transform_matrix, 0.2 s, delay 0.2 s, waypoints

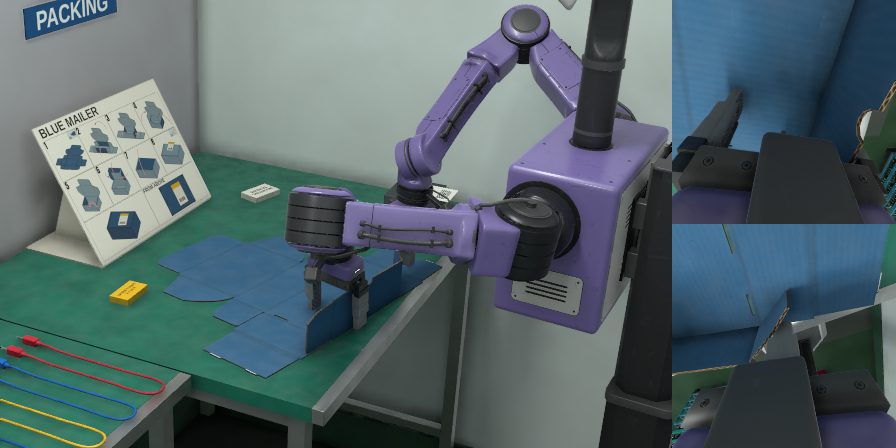R 393 -103 65, 4 1 -100, -14 -99 -1, 0. L 446 76 15, 0 -14 -99, -99 14 -3, 93. Base. Camera -329 1572 929, 43 -81 -40, -88 -48 4
right matrix: 0.989 -0.141 0.042 0.393 -0.141 -0.990 0.007 -0.103 0.040 -0.012 -0.999 0.065; gripper: 0.000
left matrix: -0.147 -0.989 0.005 0.446 -0.980 0.145 -0.139 0.076 0.137 -0.025 -0.990 0.015; gripper: 0.093
base: 0.000 0.000 0.000

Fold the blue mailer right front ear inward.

right matrix: 0.989 -0.141 0.039 0.421 -0.146 -0.969 0.199 -0.030 0.010 -0.202 -0.979 0.065
left matrix: -0.145 -0.989 -0.014 0.448 -0.980 0.146 -0.138 0.077 0.138 -0.006 -0.990 0.006; gripper: 0.094
